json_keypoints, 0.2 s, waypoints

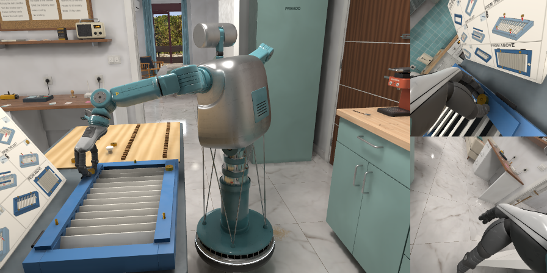R 262 -395 795, -8 0 -100, 100 0 -8, 96, tips 15 -12 123, 21 106 124, 4 106 125. L 107 802 949, 0 0 -100, 33 -94 0, 25, tips 15 -26 124, 21 -67 125, 5 -66 125. Base. Camera -653 1304 1340, 51 -79 -33, -84 -54 -2
{"right": {"points": [270.9, -394.7, 914.9, 203.7, -394.7, 799.8, 319.4, -394.5, 790.7], "thumb": [15.0, -12.0, 123.1], "index": [21.2, 105.6, 124.3], "middle": [4.0, 106.3, 125.3]}, "left": {"points": [106.3, 802.1, 1068.5, 114.1, 780.4, 948.6, 99.1, 823.1, 948.4], "thumb": [14.8, -26.4, 124.2], "index": [21.3, -66.9, 125.4], "middle": [4.5, -66.4, 125.1]}, "base": [0.0, 0.0, 0.000]}

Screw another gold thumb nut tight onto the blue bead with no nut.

{"right": {"points": [270.8, -394.6, 914.9, 203.6, -394.6, 799.8, 319.3, -394.4, 790.7]}, "left": {"points": [106.8, 801.1, 1068.6, 116.8, 785.6, 948.5, 96.2, 817.4, 948.6], "thumb": [14.8, -30.2, 124.2], "index": [21.3, -62.0, 125.4], "middle": [4.5, -61.5, 125.1]}, "base": [0.0, 0.1, 0.000]}
